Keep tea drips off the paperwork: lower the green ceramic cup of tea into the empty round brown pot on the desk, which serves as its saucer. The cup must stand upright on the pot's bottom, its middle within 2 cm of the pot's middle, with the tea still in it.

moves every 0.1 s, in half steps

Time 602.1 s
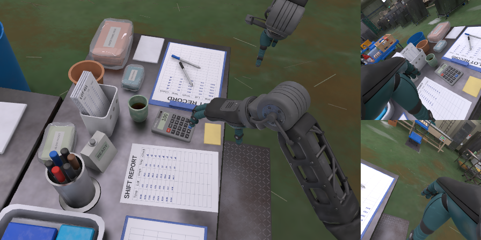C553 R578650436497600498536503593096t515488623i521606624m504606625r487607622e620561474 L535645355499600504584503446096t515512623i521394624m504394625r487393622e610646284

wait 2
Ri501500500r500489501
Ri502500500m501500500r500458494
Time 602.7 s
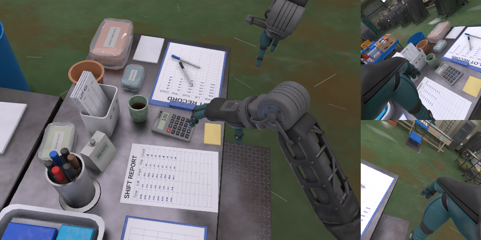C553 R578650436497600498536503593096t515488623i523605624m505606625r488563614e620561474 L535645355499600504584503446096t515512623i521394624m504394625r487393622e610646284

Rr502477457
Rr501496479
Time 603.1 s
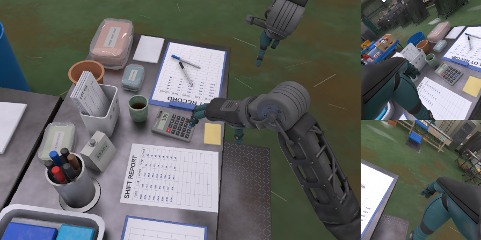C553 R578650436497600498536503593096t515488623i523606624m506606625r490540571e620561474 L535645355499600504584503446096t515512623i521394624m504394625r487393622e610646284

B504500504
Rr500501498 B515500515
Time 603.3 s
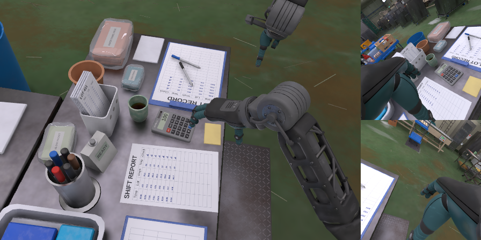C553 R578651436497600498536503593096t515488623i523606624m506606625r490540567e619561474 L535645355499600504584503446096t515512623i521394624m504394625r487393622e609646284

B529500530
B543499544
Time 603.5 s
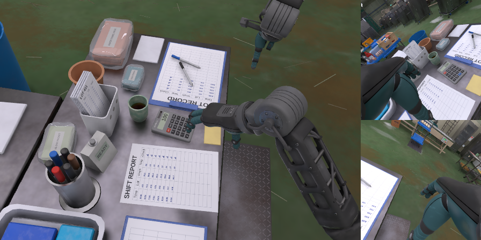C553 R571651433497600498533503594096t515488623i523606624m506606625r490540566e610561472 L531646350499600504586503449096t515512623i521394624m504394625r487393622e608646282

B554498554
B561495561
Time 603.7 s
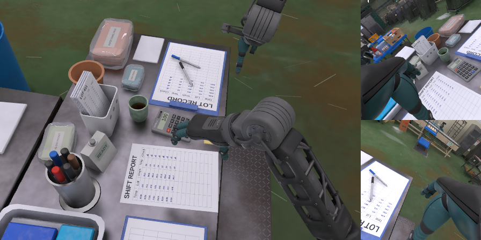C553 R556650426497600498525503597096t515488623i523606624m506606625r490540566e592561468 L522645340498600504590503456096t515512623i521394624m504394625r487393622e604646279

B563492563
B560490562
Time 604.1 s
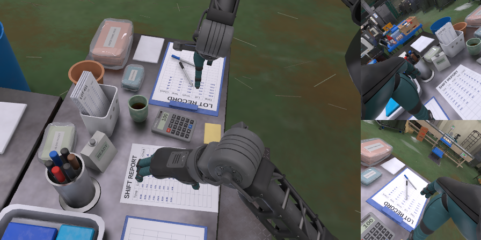C553 R526650411498600497510503599096t515488623i523606624m506606625r490540566e552561457 L506645321498600504596503471096t515512623i521394624m504394625r487393622e597646273

B530491532
B515495517
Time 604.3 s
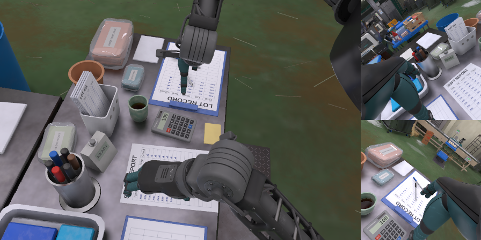C553 R513650404498600497503503600096t515488623i523606624m506606625r490540566e540561453 L500645313498600503597503477096t515512623i521394624m504394625r487393622e595646271

hold
hold
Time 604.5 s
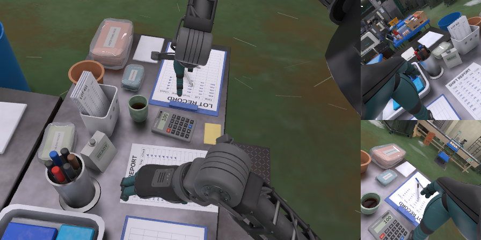C553 R512650403498600497502503600096t515488623i523606624m506606625r490540566e538561453 L499645312498600503598503478096t515512623i521394624m504394625r487393622e594646271

hold
hold
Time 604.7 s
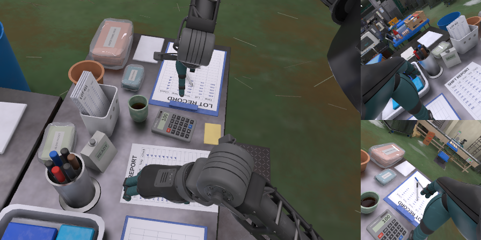C553 R513651403498600497502503600096t515488623i523606624m506606625r490540566e539561453 L500645312498600503598503478096t515512623i521394624m504394625r487393622e595646271

hold
hold
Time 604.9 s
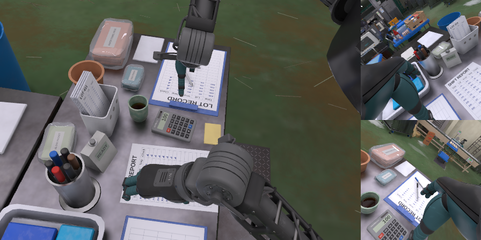C553 R513650403498600497502503600096t515488623i523606624m506606625r490540566e539561453 L500645312498600503598503478096t515512623i521394624m504394625r487393622e595646271

R499500501
R492496509499496504500
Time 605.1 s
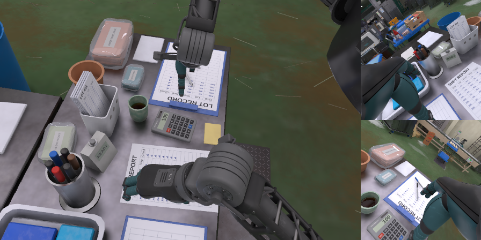C553 R513650403498600497502503600096t515488623i523606624m506606625r490540566e539561453 L500645312498600503598503478096t515512623i521394624m504394625r487393622e595646271

R481490518496490510500
R471482531495484517500
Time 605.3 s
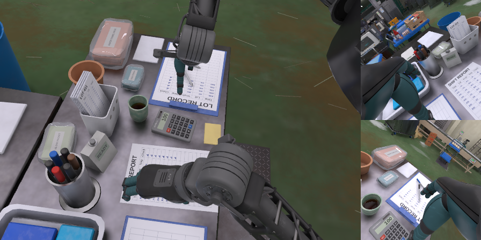C553 R512650404496600496500504600096t515488623i523606624m506606625r490540566e540560455 L500645312498600503598503478096t515512623i521394624m504394625r487393622e595646271

R460478540494478521500e522496562
R453478547491476524500e524518583
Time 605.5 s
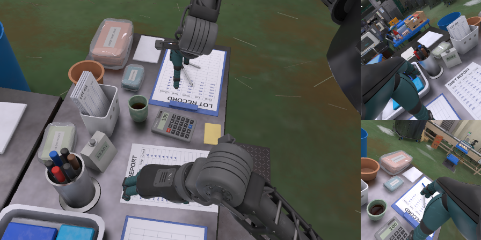C553 R507647408488599493491506599096t515488623i523606624m506606625r490540566e542559461 L500645312498600503598503478096t515512623i521394624m504394625r487393622e595646271

R449484548492474526500e524540594
R448498550491474527500e527556594
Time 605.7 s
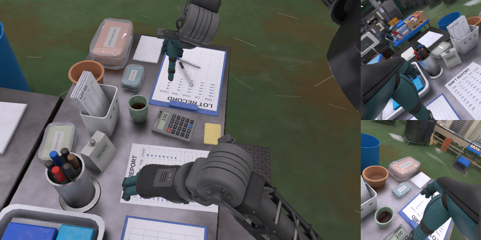C553 R501645413480597488481508598096t515488623i523606624m506606625r490540566e544563471 L500645312498600503598503478096t515512623i521394624m504394625r487393622e595646271

R448516547491474527500e528566587
R456538538491474527500e527574574
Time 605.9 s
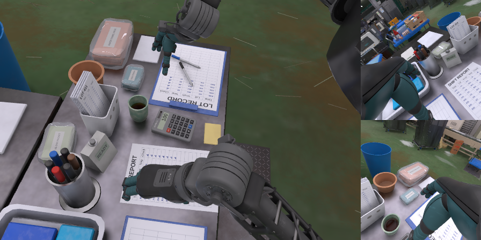C553 R497646417474595484474509596096t515488623i523606624m506606625r490540566e547569480 L500645312498600503598503478096t515512623i521394624m504394625r487393622e595646271

R466556528491474527500e526578563
R478572515491474527500e524582553
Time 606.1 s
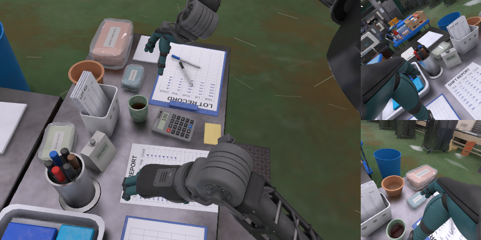C553 R491651421465591477462509592096t515488623i523606624m506606625r490540566e550577487 L500645312498600503598503478096t515512623i521394624m504394625r487393622e595646271

R489578506490474529500e526584543
R494580500490474529500e525578537
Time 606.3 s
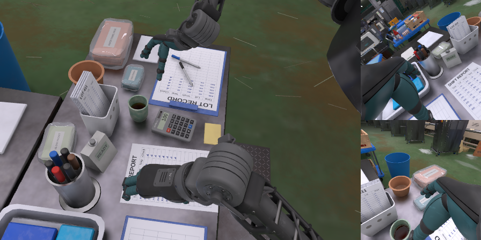C553 R489659422459586471453507588096t515488623i523606624m506606625r490540566e552585491 L500645312498600503598503478096t515512623i521394624m504394625r487393622e595646271

R499580499488474527500e528574532 Le499498499
R500578497490476526500e528566526
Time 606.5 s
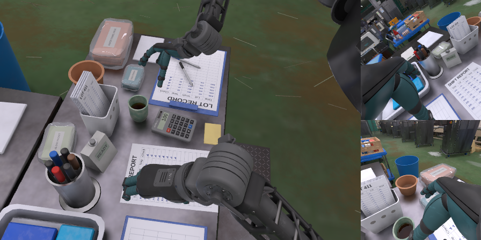C553 R489666422453581464445505583096t515488623i523606624m506606625r490540566e555593494 L500645312498600503598503478096t515512623i521394624m504394625r487393622e595645271

R501574496491478524500e526566519
R501558496492482520500e520548513
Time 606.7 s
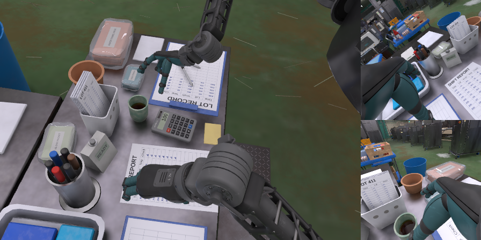C553 R488674421450576458438502579096t515488623i523606624m506606625r490540566e558600496 L500645312498600503598503478096t515512623i521394624m504394625r487393622e595645271

R501542499493486513500e514530508
R499522499e507516504
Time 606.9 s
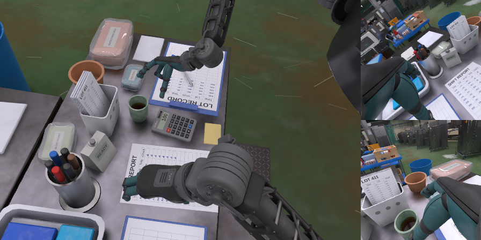C553 R488678421448572454434500575096t515488623i523606624m506606625r490540566e559603497 L500645312498600503598503478096t515512623i521394624m504394625r487393622e595645271

hold
hold
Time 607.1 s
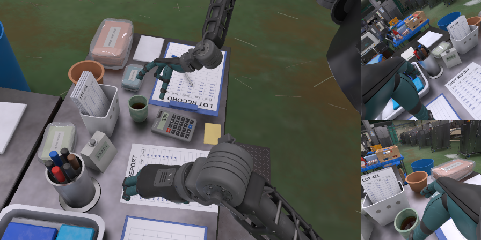C553 R488679421448571453433500575096t515488623i523606624m506606625r490540566e560604497 L500645312498600503598503478096t515512623i521394624m504394625r487393622e594646271

R501502499500500500500
hold
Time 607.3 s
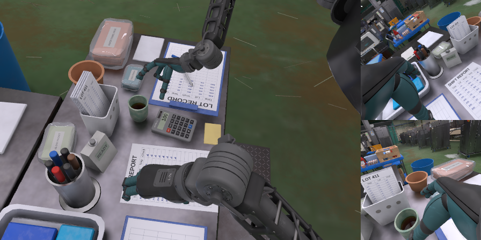C553 R488679421448571453433500575096t515488623i523606624m506606625r490540566e560604497 L500645312498600503598503478096t515512623i521394624m504394625r487393622e594645271

hold
hold
hold
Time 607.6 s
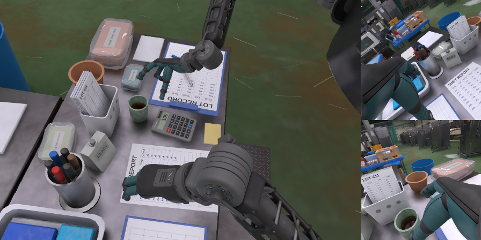C553 R488679421448571453433500575096t515488623i523606624m506606625r490540566e560604497 L500645312498600503598503478096t515512623i521394624m504394625r487393622e594645271

R493510496e497512494
R485520489i500498501e494524489
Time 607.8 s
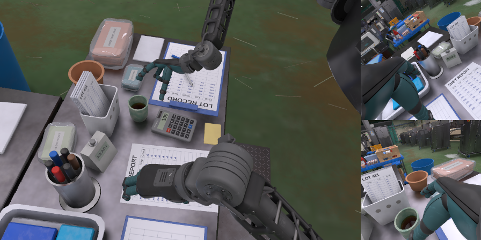C553 R487680420448571453433500575096t515488623i523606624m506606625r490540566e559605497 L500645312498600503598503478096t515512623i521394624m504394625r487393622e594645271

R477534481t500505502i500495502m500497501e488536481
R471542476t500504501i500495501m500495500e486548474
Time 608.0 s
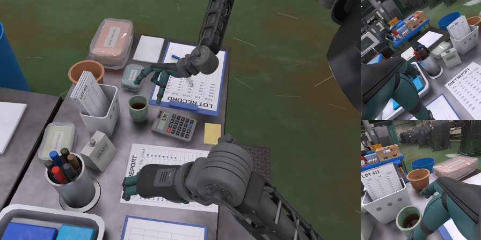C553 R485683419448571453433500575096t515489623i523604625m506606626r490540566e558608495 L500645312498600503598503478096t515512623i521394624m504394625r487393622e595645271

R467546474t500504501e486550471
R468542476t500503500i501498499m500496499e488546469
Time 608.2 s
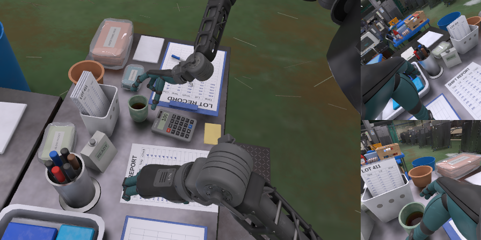C553 R481689416448572453433500575094t515492624i523600626m506602625r490540566e557614492 L500645312498600503598503478096t515512623i521394624m504394625r487393622e594646271

R475534480t500505501i500499500m500499500e491536475
R483524486t500511502i500496501m500496501r500500498e495526482
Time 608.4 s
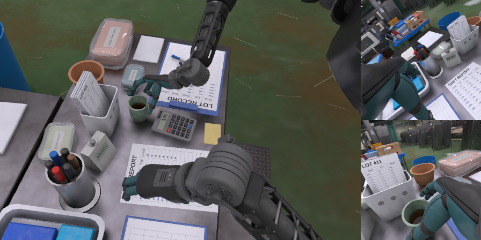C553 R479692413448571453433500574090t515495625i524599625m506600625r490540566e556617489 L500645312498600503598503478096t515512623i521394624m504394625r487393622e594645271

R491512495t499500500i500500501m500499500r501500500
Ri500501500r500500501
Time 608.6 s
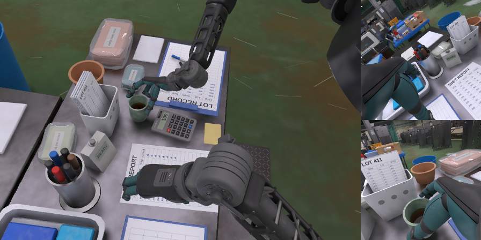C553 R478693413448571453433500574086t515498625i523598626m506599626r490540565e555619488 L500645312498600503598503478096t515512623i521394624m504394625r487393622e595645271

Rt500495499r500500501
Ri500500499
